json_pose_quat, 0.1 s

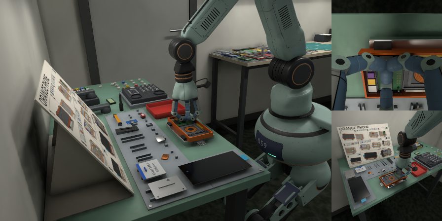R 374 -52 19, -7 1 -100, 50 87 -3, 0, tips 0 -8 132, 6 3 133, -6 3 133. Base. Camera 739 673 394, -33 -86 -38, -92 38 -4
{"arm": {"position": [0.374, -0.052, 0.019], "rotation": [0.037, -0.257, -0.966, 0.006], "gripper": 0.000, "thumb": [0.000, -0.008, 0.132], "index": [0.006, 0.003, 0.133], "middle": [-0.006, 0.003, 0.133]}, "base": [0.000, 0.000, 0.000]}

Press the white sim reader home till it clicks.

{"arm": {"position": [0.373, -0.050, 0.029], "rotation": [0.035, -0.266, -0.963, 0.010], "gripper": 0.020, "thumb": [0.000, -0.021, 0.133], "index": [0.018, 0.010, 0.133], "middle": [-0.018, 0.011, 0.133]}}
